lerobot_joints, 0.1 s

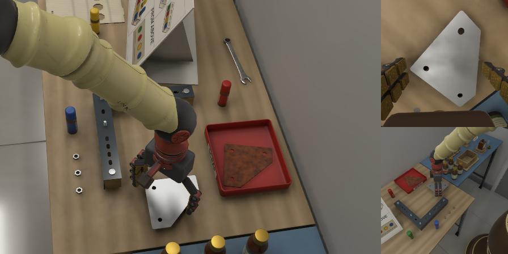R joints -30 28 33 80 0 38 -39, 567 310 20, 0 1 -100, 93 -37 0, 122. Torso joints 198. Camera 634 -288 1079, -4 60 -80, 97 20 11
{"j1.pos": -29.8, "j2.pos": 28.0, "j3.pos": 33.4, "j4.pos": 79.8, "j5.pos": 0.4, "j6.pos": 38.1, "j7.pos": -38.9, "grip.pos": 92, "t1.pos": 198.1}

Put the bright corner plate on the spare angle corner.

{"j1.pos": -29.8, "j2.pos": 28.1, "j3.pos": 33.4, "j4.pos": 79.7, "j5.pos": 0.4, "j6.pos": 38.1, "j7.pos": -38.9, "grip.pos": 62, "t1.pos": 198.1}
